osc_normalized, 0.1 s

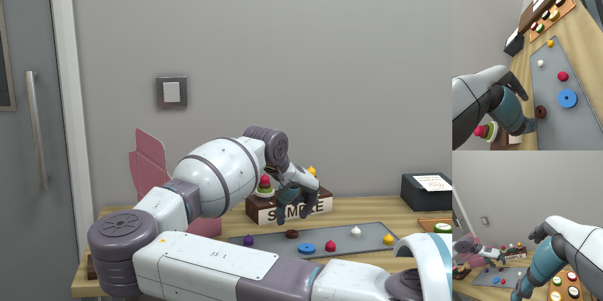R 633 -31 310, 7 78 -62, 94 15 29, 119, tips 21 -14 152, 30 130 154, 6 130 155. L 782 356 64, 26 17 -95, -56 83 0, 29, tips 21 -24 153, 22 -92 154, 9 -54 93. Base. Camera -534 402 660, 95 9 -31, 8 -100 -2

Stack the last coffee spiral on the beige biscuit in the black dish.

[0.000, 0.000, 0.000, 0.000, 0.000, 0.000, -1.00, 0.000, 0.000, 0.000, 0.000, 0.000, 0.000, 0.000, 0.000, 0.000, -0.002, 0.000, -0.019, 0.000, 0.000, 0.000, 0.51, 0.000, 0.000, 0.000, 0.000, 0.000, 0.000, 0.000, 0.000, 0.000, 0.000, 0.000, 0.000]
